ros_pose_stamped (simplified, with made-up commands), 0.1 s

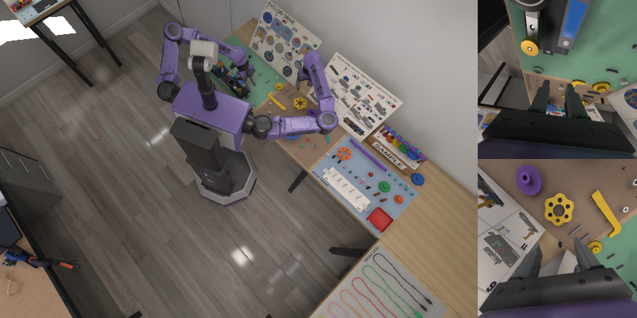R 488 -342 123, 0 0 -100, -54 84 0, 63. L 386 -65 91, -20 -49 -85, 93 -36 -1, 31. Base. Camera -423 -385 1374, 27 16 -95, 40 -92 -4
right_pose: {position: {x: 0.4881, y: -0.3416, z: 0.1225}, orientation: {x: 0.279, y: -0.960, z: 0.002, w: 0.001}}
right_gripper: {position: 0.0631}
left_pose: {position: {x: 0.3857, y: -0.0651, z: 0.0913}, orientation: {x: 0.791, y: 0.546, z: -0.231, w: 0.153}}
left_gripper: {position: 0.0314}
base: {forward: 0.0000, left: 0.0000, turn_left: 0.000}

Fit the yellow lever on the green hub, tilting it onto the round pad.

right_pose: {position: {x: 0.4884, y: -0.3414, z: 0.1228}, orientation: {x: 0.279, y: -0.960, z: 0.001, w: 0.001}}
left_pose: {position: {x: 0.3840, y: -0.1423, z: 0.0894}, orientation: {x: 0.783, y: 0.530, z: -0.272, w: 0.181}}
left_gripper: {position: 0.0320}
